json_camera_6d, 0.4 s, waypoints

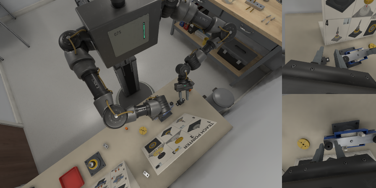R 104 151 916, 5 40 92, 75 -62 23, 33. L 302 35 906, 17 91 37, -98 20 -4, 35. Base. Camera 1837, -4 -39 -92
{"right": {"position": [0.104, 0.151, 0.916], "rotation": [-0.658, -0.679, 0.325, 0.751, -0.619, 0.229], "gripper": 0.033}, "left": {"position": [0.302, 0.035, 0.906], "rotation": [0.105, 0.356, -0.929, -0.980, 0.197, -0.035], "gripper": 0.035}, "base": [0.000, 0.000, 0.000]}

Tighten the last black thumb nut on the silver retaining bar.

{"right": {"position": [0.105, 0.153, 0.916], "rotation": [-0.998, 0.044, 0.034, -0.027, -0.919, 0.394], "gripper": 0.033}, "left": {"position": [0.301, 0.035, 0.906], "rotation": [0.105, 0.362, -0.926, -0.980, 0.196, -0.034], "gripper": 0.035}, "base": [0.000, 0.000, -0.001]}
